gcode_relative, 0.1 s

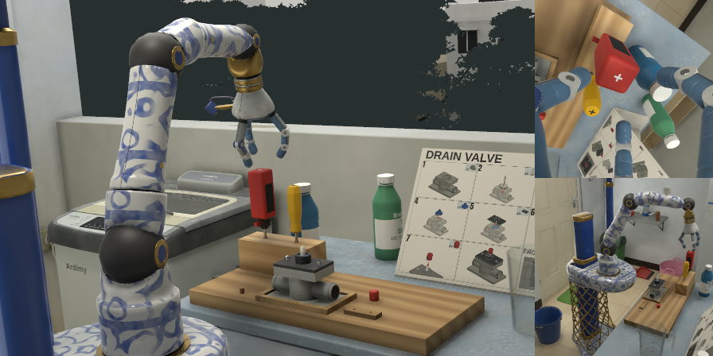R 526 224 1174, 18 9 -98, 96 19 19, 69, tips 0 -43 146, 37 21 146, -37 21 146. Base. Camera -616 -1197 1491, 62 76 -20, 76 -64 -7

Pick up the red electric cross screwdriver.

G91 G1 X0.0 Y0.0 Z0.0 A0.0 B0.0 C0.0 S69.9
